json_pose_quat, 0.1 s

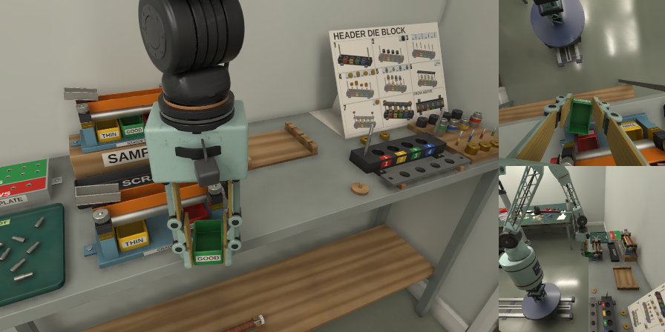R 605 110 53, 0 -1 -100, 33 94 -1, 49. Base. Camera 235 219 472, 75 -36 -56, -42 -91 3
{"arm": {"position": [0.605, 0.110, 0.053], "rotation": [0.000, -0.169, -0.986, 0.006], "gripper": 0.049}, "base": [0.000, 0.000, 0.000]}

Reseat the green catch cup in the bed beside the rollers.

{"arm": {"position": [0.608, 0.140, 0.053], "rotation": [-0.002, -0.069, -0.998, 0.000], "gripper": 0.044}}
